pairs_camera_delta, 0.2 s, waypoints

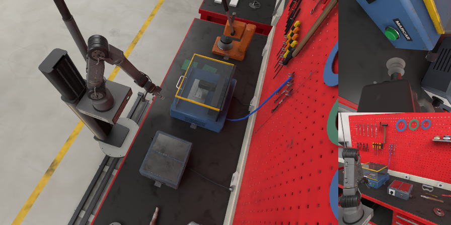R -38 -95 1378, 70 55 45, 44 15 -88, 40. Base. Camera 1293, -1 -47 -88

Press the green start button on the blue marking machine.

position x=-3 y=-5 z=-5 rotation rx=+1.1 ry=-2.2 rz=+1.1
